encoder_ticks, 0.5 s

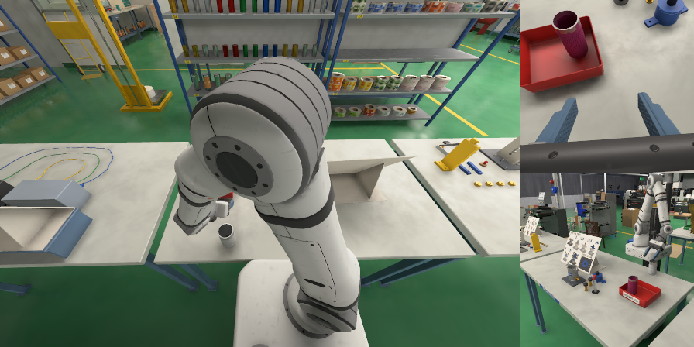R joints -65 18 136 -77 42 -38, 361 298 1033, 67 -11 -73, -16 -99 0, 72. Torso joints 575. Base. Head 0 49. Camera 2 150 1604, 66 0 -75, 0 -100 0
1309,2256,3594,1172,2529,1612,72,575,0,0,2048,2047,2601

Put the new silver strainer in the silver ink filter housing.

1157,2257,3650,1319,2586,1720,72,575,0,0,2048,2047,2601
